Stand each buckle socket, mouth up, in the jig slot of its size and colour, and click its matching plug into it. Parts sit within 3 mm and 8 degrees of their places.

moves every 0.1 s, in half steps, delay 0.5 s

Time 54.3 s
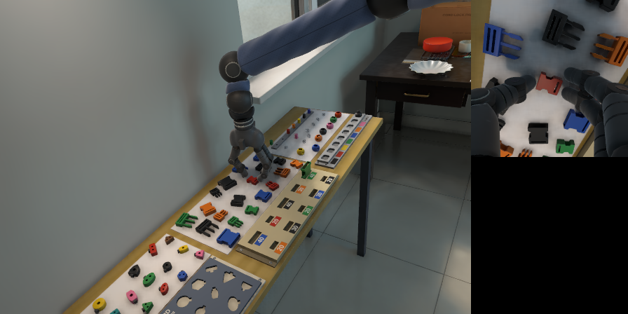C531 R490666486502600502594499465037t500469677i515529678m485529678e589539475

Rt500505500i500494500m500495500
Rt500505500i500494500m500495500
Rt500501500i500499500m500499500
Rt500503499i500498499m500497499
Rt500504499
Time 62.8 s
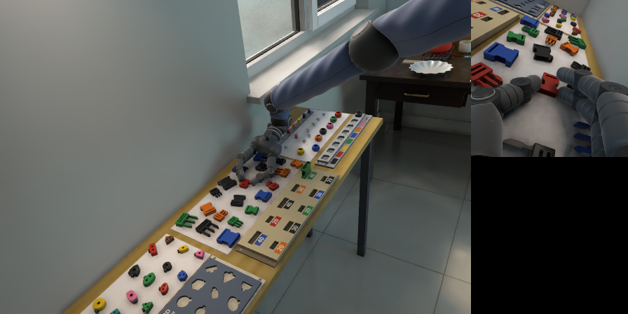C531 R486668485447534422415473546020t500478676i515518677m485523678e575565458

R504476494502500502500
R506470488508500504500e527480525
R507470478514498503500e555476538
R509466476518496505500e580482543
R513466471524494507500e604496542
R513470467528492509500e615504534
R513474463530490511500e603506522
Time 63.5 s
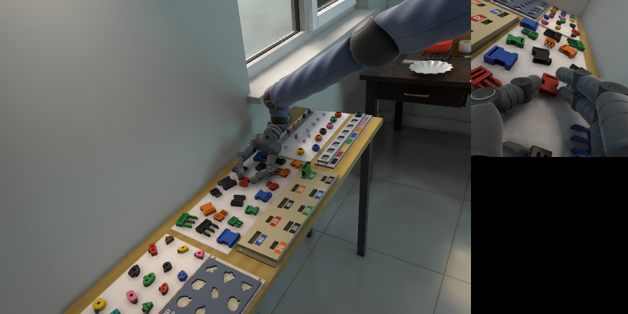C531 R486666484447535423416471545020t500478676i515518677m485523678e577563459

R511478464532490511500i500499500m500496499e589508513
R511482462538488511500
R514486451548484512500
R516490443555480514500
R518492437561474514500
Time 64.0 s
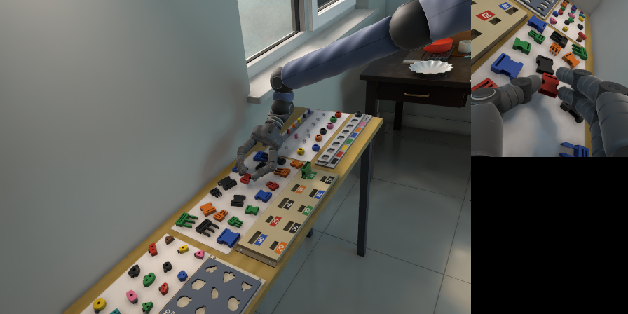C531 R488659478448547429416457533020t500478676i515518677m485522678e604560472

R519492433564470512500
R517492431566466509500
R517494431566464505500
R519496429564462502500i500501500
R519496429562460498500
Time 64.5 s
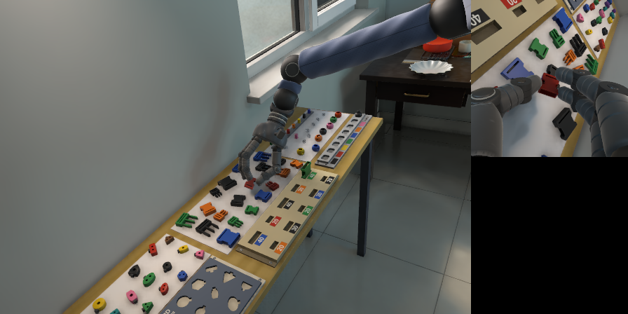C531 R492656467451568446420440497019t500478676i515517677m485522678e630558476

R517494431562460492500
R517496431562460488500
R515498433559460484500e420502497
R514498437551464482500e410504493
R510496456537474485500
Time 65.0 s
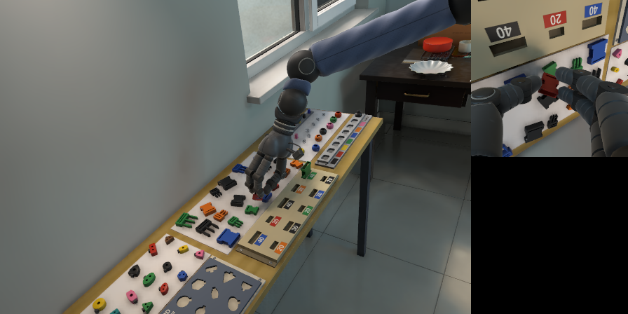C531 R498656449458589480435455438020t500478676i515517677m485522678e638551479

R507498472524484489500i500499500
R504506488512492494500
R502510496
R502510498
R500504496i500501500
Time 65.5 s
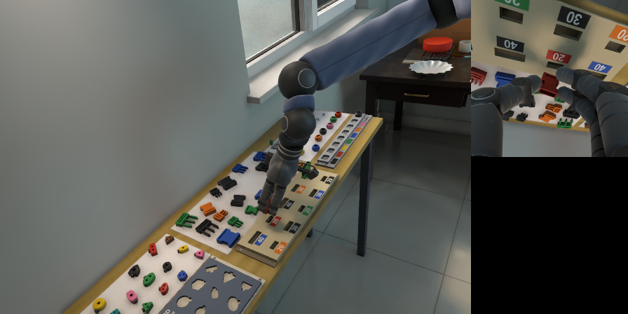C531 R502655433469594515462502407020t500478676i515518677m485522678e622551478

R500500496
hold
R500498498
hold
hold
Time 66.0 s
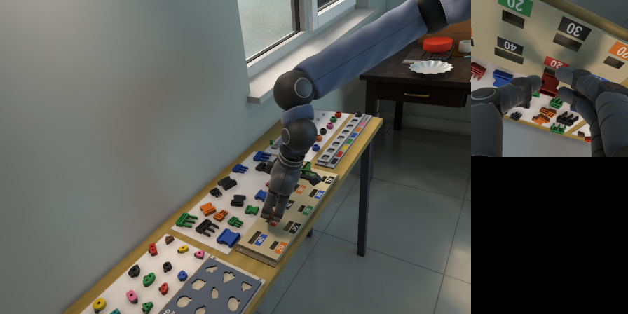C531 R503657431471593521468511406019t500478676i515517677m485522678e615553477

hold
R500498500
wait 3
R500500498
R500506496500500502500
R502508496
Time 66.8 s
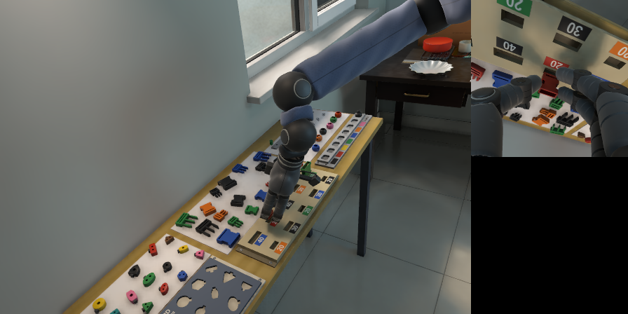C531 R503658432471594521468511406020t500478676i515518677m485522678e614553477

R502506496500500502500
R502506496
R502506496
R500506498
R500506498
R500504496
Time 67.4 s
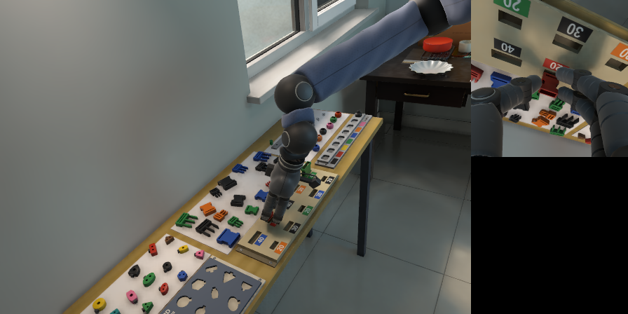C531 R503659432470593521467510406020t500478676i515518677m485522678e615554476

hold
hold
Rt500502500
Rt500501500m500498500
R500494498t500499500m500501500
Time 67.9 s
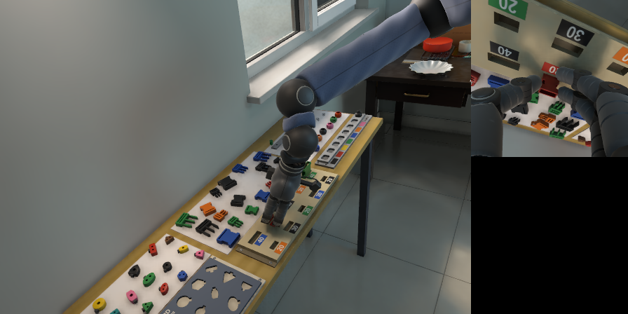C531 R503662432470593520467510406020t500478676i515518677m485522678e616555476

R500492500t500498500i500502500m500502500
R500484506498502498500t500497500i500504500m500503500
R499476514496504496500i500503500
R493466528492508492500i500504501m500501500
R490462542488512488500t500497500i500506501m500502500
R486466559483518485500t500495500i500507501m500504500
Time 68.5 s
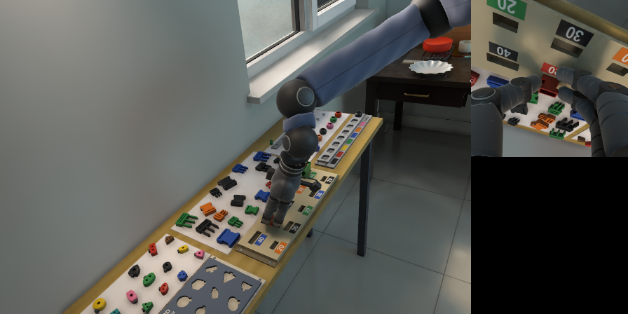C531 R503662431470593520467510406021t500477677i515518677m485523678e616555476

R485480569481520483500t500496500e466454511
R483496573481520481500i500503500e454450510
R483512571483520481500e446460502
R484528561487518482500i500501500e444474496
R488532552489516486500e448494490
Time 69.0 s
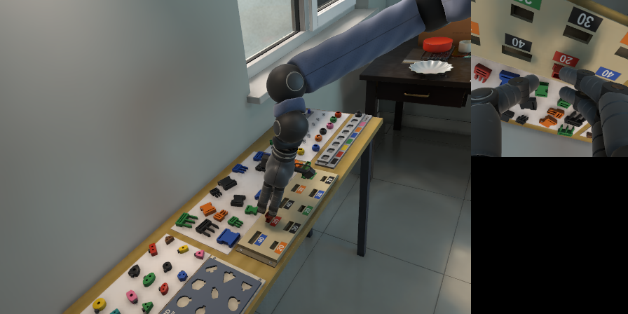C531 R501656438476596516463506407028t500474677i515523678m485526678e614551478

R493528534494510490500e466506489
R497520518496506494500
R498510506
hold
R502496498502500500500
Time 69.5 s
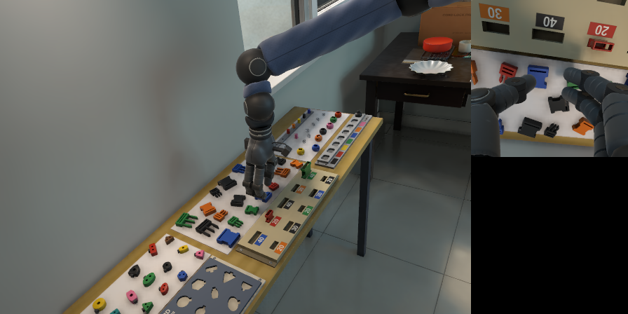C531 R497658457494600503447500415037t500470677i515529678m485529679e602540479

hold
R500498498
R498508498
R498518498502500500500
R498518498
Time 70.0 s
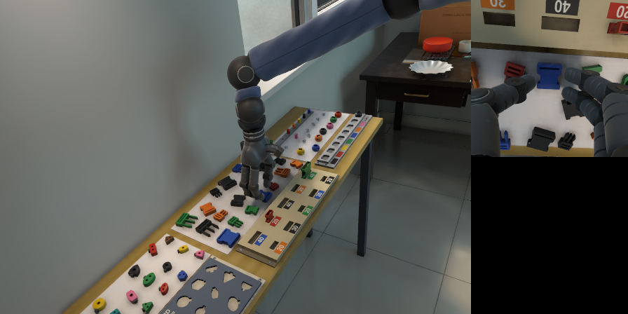C531 R496663462500600499442499418037t500470677i515529678m485529679e598541477

R500512498
R502508496
R502504496
hold
Rt500504500i500496500m500495500
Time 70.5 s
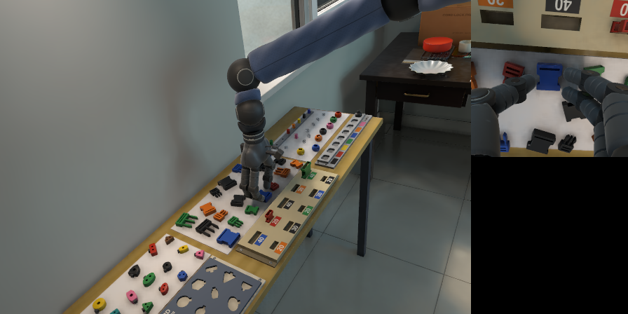C531 R496665462500600500442500418037t500470677i515529678m485529679e597543476

Rt500505500i500495500
Rt500505500i500495500m500494500
Rt500501500i500499500m500499500
Rt500504499i500498499m500498499
Ri500497499m500497499
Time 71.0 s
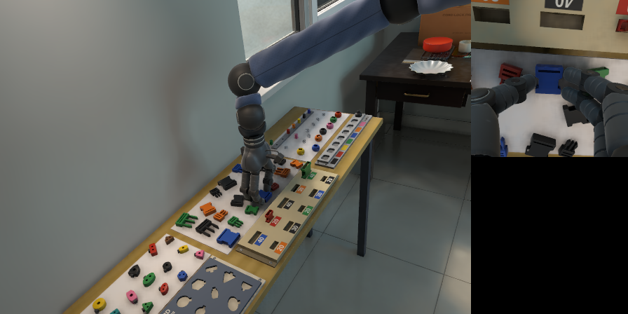C531 R496668462500600500442500418036t500470677i515529678m485529678e596544476

Rt500505499i500496499m500496499
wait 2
R500492498
R500482498500502500500
R498472500500518500500
R494468504500538500500e494480504
R490478508500560500500e486478503
R484488513500578500500e486498497
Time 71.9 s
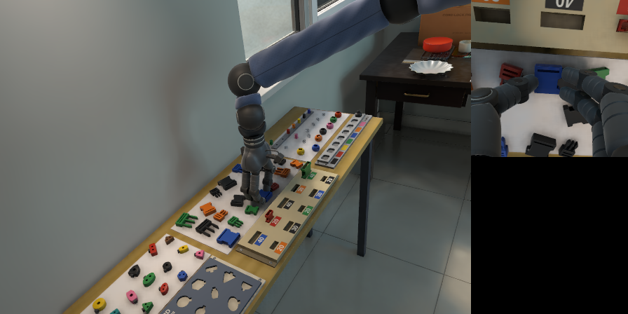C531 R496668462500600500442500418030t500473677i515525678m485525678e596544476

R485498515500590500500e490520490
R485498517500596500500e490526488
R485498517500598500500e490524488
R485498517500600500500e488524488
R485502517500600500500e487526486
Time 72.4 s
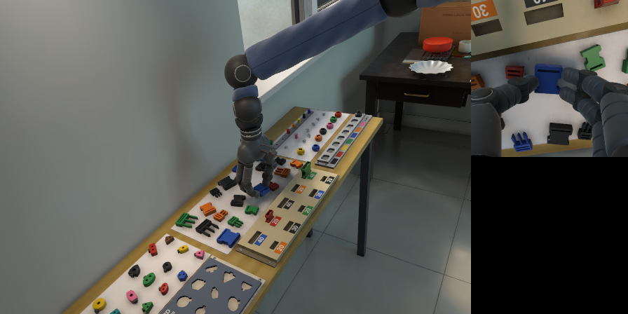C531 R494663464500600500418500443030t500473677i515525678m485525678e595540477

R485508515502598500500e485528485
R485508515502598500500e481530483
R485508515500598500500e483524485
R485508515500594500500e478504491
R486508513502586500500e476502491
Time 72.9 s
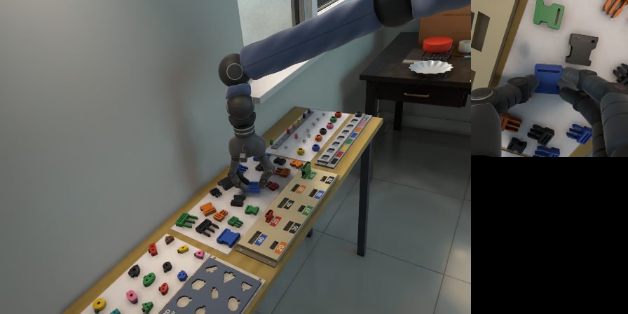C531 R489663470500600499405500531030t500473677i515525678m485525678e593545475

R490504510502566500500e484508491
R494502506502542500500
R498498502502520500500
hold
hold
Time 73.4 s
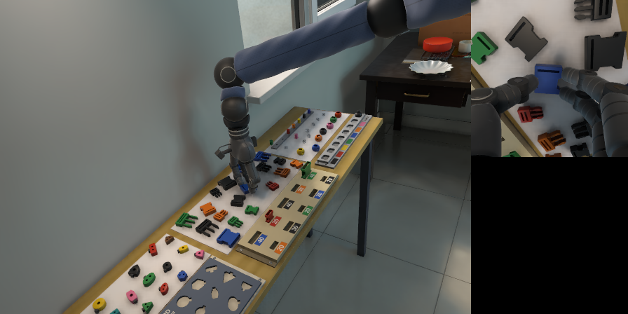C531 R485666474500600499465501594030t500473677i515525678m485525678e589550471

R500496496
hold
hold
Rt500503499i500498500m500498500
R500494498t500501500i500499500m500499500
Rt500499500i500501500m500501500
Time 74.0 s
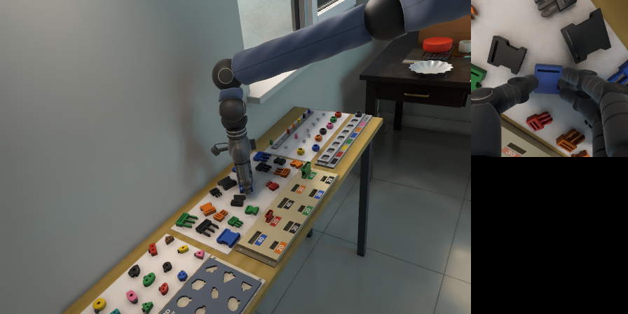C531 R484667476501600500492500600030t500473677i515525678m485525678e587551470

R502492498500500502500t500497500i500503500m500503500
R502488496498500506500t500496500i500504500m500504500
R504484498498498512500t500495500i500504500m500505500
R508488498499496522500m500503500
R510494498499494532500t500499499m500501499
R512496498499492538500
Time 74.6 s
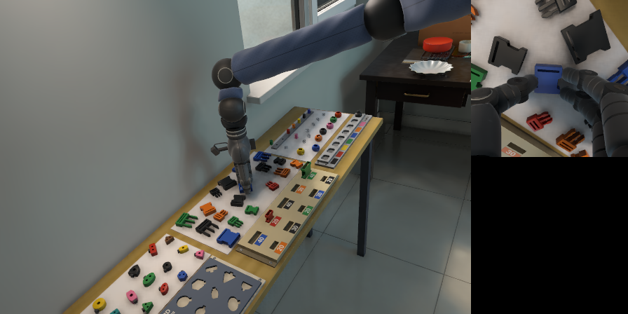C531 R484667476500600500492500600032t500472677i515527679m485526679e587551470

R512496498500490542500
R510498498500492544500
R510500498500492546500e620516503
R510500498500492546500
R512500498502492546500
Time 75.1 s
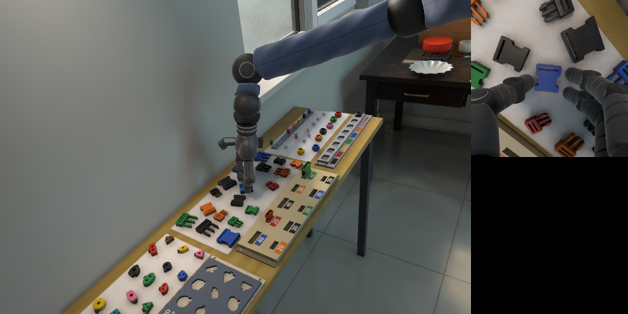C531 R484665476482598499489499599041t500467677i515531679m485531678e602552475

R510502496502492546500
R510502498502492548500
R510502498504494548500
R512502498506494546500e557530478
R508502496506496544500
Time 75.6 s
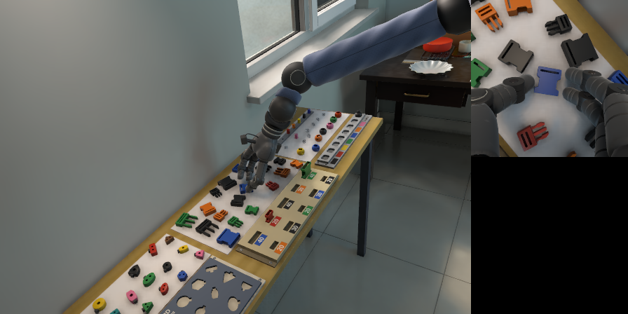C531 R486665475446584496482494598041t500468676i515531679m485531678e633556477

R508502498504496540500
R508502496503498530500
R504500498503500520500
R502498496
R502498498500500504500
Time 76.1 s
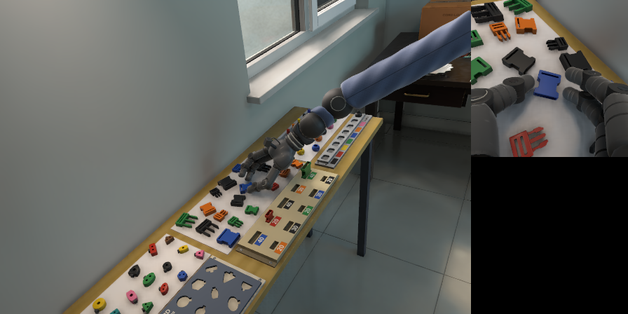C531 R488665475418557493480483597041t500468676i515531679m485531678e654562473

R500496498
hold
hold
hold
R502504496
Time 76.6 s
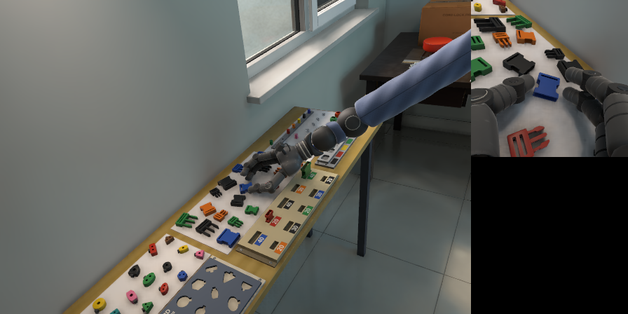C531 R489665475409541493483478596041t500468676i515531679m485531678e659569469

R502512496
R502512496
R500506496
hold
hold
Rt500503500i500495499m500497500
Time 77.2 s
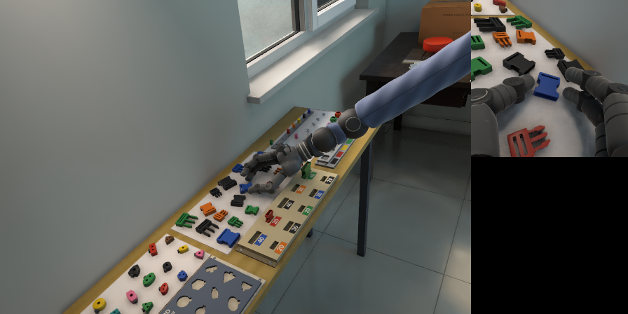C531 R489666475409540493483478596041t500468676i515531679m485531678e659569468

Rt500504500i500494499m500496500
Ri500494500
R502498498502500500500t500504500i500495500m500496500
Rt500500501i500501500m500499500
Rt500502499i500499499m500498499
R500498498
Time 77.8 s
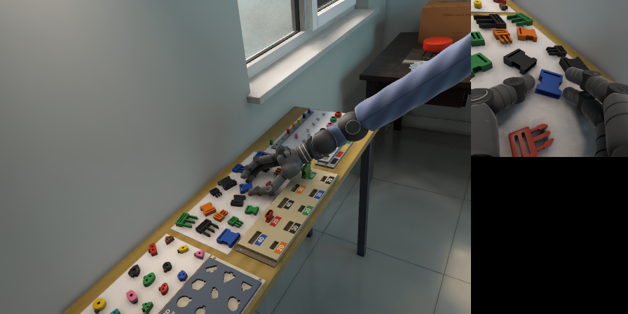C531 R489667474409540493483479596039t500469676i515530678m485530678e658571468

Rt500504499i500498499m500496499
Ri500498500
Rt500503500
hold
R500494498
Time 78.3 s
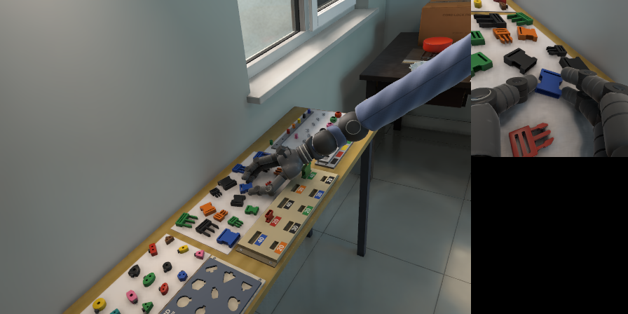C531 R489668474409540493483478596032t500472677i515525678m485528678e658571468

R500486498
R502476496504498498500
R514460491520494495500
R526450487538486491500e521440527
R541448480561474482500e525422533
R555454474581462475500e529418531
R563470468591452469500
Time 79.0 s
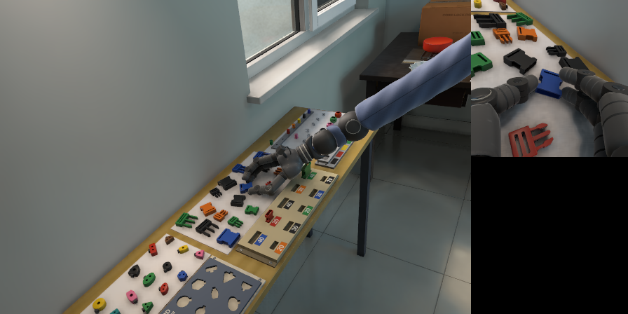C531 R489667475409540493483478596030t500473676i515522677m485528678e659570468

R565486468591446467500
R565494468587440463500
R565494468585438461500
R565494468580434459500e497458514
R567496465574430455500
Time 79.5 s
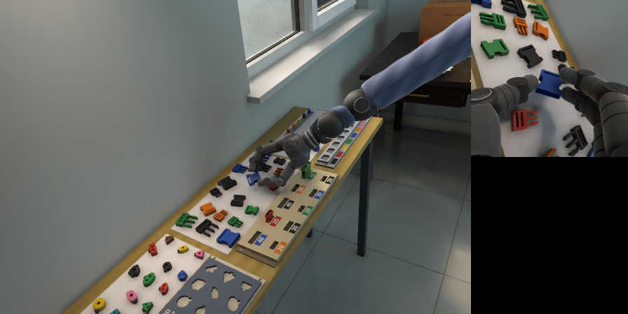C531 R498656471416553498462443573030t500473676i515522677m485528678e665554474

R565494466568426451500
R565496466564424450500
R561496470558426450500
R557496472548430452500e454488512
R541496478533448461500
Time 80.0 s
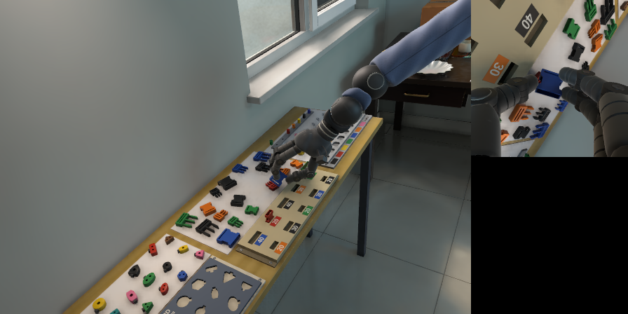C531 R516655463435575510424437484030t500473676i515522677m485528678e669540478

R524498487521468473500
R512504492509484486500
R504508494
R500510496
R500506496
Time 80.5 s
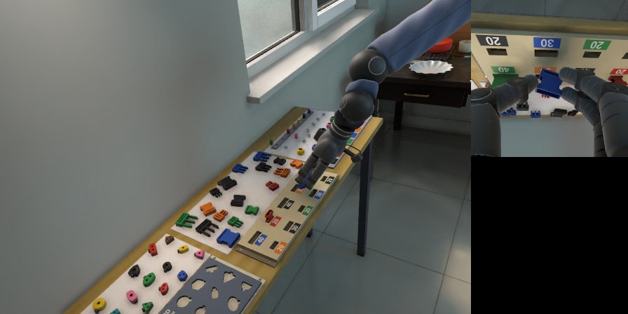C531 R534654456460589522448497415030t500473676i515522677m485528678e663535481

R500502498
hold
hold
R500496496
hold
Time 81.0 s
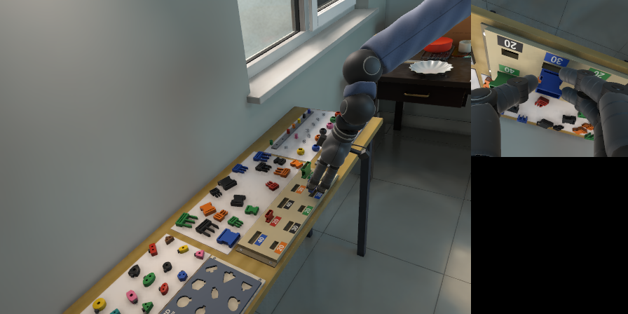C531 R538656454467591524463511408030t500473676i515522677m485528678e658536482

hold
R500500496502500500500
R502504496
R502506496504500500500
R502506498
R502506496
R500506496
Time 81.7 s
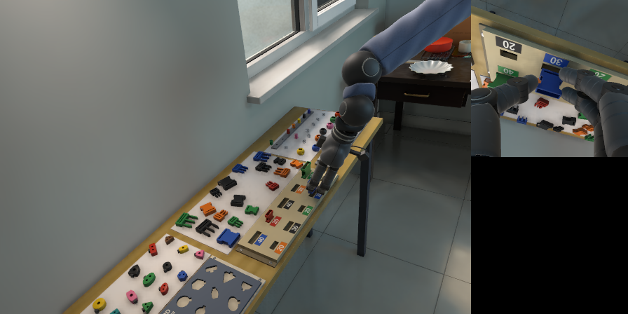C531 R538657454467591524462511408030t500473676i515522677m485528678e658536482

R500506498
R502508498
R502508498
R500506498
hold
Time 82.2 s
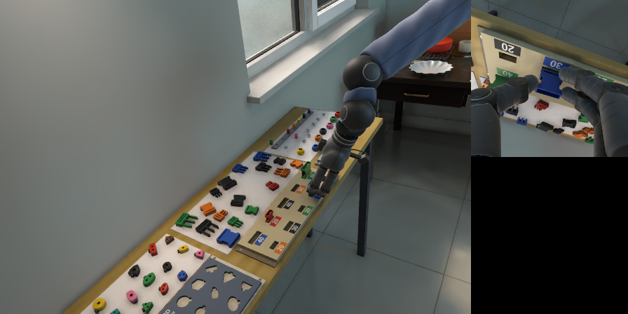C531 R538659454467591526462513408030t500473676i515522677m485528678e657537482

hold
R500494496m500497500
Rt500501500m500499500
R500494498t500499500m500500499
R500492498t500498500i500502500m500501500
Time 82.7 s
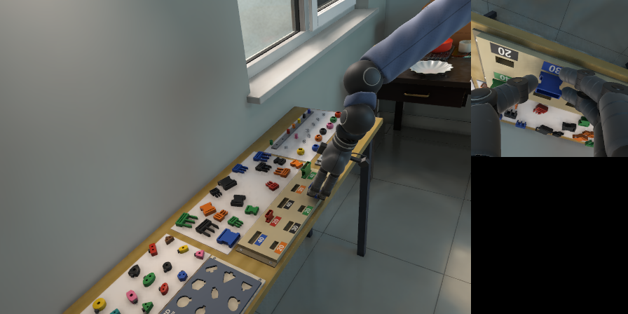C531 R538662454467591526462513408030t500473676i515522677m485528678e657539481

R500484498t500497500i500504500m500503500
R500474498498504502500t500497500
R496462500496516506500i500505500
R490456504494530512500m500499500
R480454507491552522500i500503501m500499500
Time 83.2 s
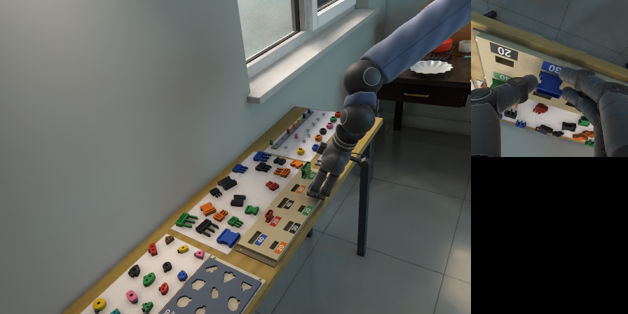C531 R538661454467591526462513408031t500472677i515522677m485529678e657539482

R474460511487570533500t500505500i500497501m500496500e502502500
R470476511483578539500t500502500i500501501m500499500e500510498
R470488513482580543500t500504499i500497499m500497499
R470496513480580547500t500502500i500498500m500497500
R470498513480578551500t500504499i500496499m500497499
